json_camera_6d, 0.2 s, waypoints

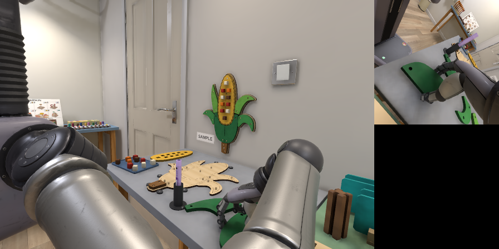R 109 226 404, -2 99 13, -77 -10 63, 59, tips 12 2 105, 20 73 105, 5 74 105, -8 34 50. Base. Camera 286, 2 -99 -13
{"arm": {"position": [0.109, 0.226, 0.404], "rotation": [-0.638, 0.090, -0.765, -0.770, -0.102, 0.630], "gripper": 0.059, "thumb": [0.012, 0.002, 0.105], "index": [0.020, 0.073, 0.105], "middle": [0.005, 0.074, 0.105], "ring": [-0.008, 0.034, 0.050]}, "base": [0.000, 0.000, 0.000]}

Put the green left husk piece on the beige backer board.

{"arm": {"position": [0.109, 0.221, 0.404], "rotation": [-0.638, 0.090, -0.765, -0.770, -0.102, 0.630], "gripper": 0.044, "thumb": [0.013, 0.018, 0.105], "index": [0.020, 0.066, 0.105], "middle": [0.005, 0.066, 0.104], "ring": [-0.008, 0.034, 0.049]}, "base": [0.000, 0.000, 0.000]}
